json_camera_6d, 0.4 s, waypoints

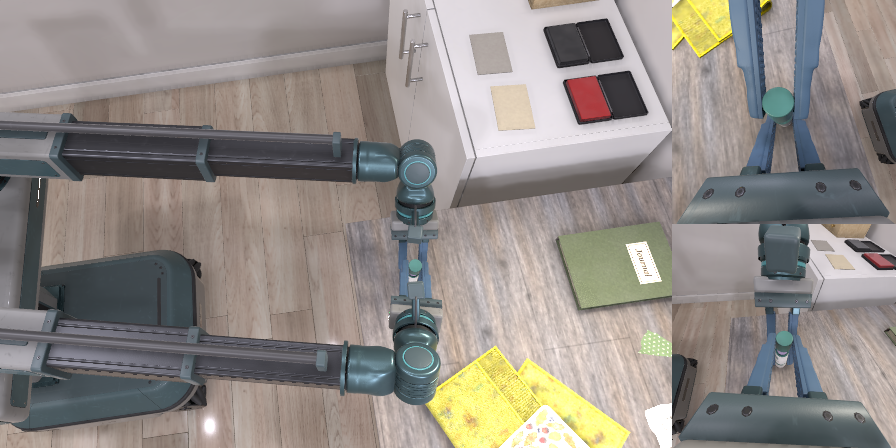R 139 78 966, 11 -56 82, 99 8 -8, 23. L 143 100 1033, 4 84 55, -100 2 4, 22. Camera 1018, -4 -39 -92
{"right": {"position": [0.139, 0.078, 0.966], "rotation": [0.018, -0.826, -0.563, 0.994, 0.078, -0.083], "gripper": 0.023}, "left": {"position": [0.143, 0.100, 1.033], "rotation": [-0.023, 0.548, -0.836, -0.999, 0.020, 0.040], "gripper": 0.022}}

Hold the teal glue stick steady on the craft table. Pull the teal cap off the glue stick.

{"right": {"position": [0.139, 0.075, 0.959], "rotation": [0.014, -0.808, -0.589, 0.993, 0.078, -0.083], "gripper": 0.000}, "left": {"position": [0.143, 0.100, 1.033], "rotation": [-0.025, 0.547, -0.837, -0.999, 0.021, 0.044], "gripper": 0.000}}
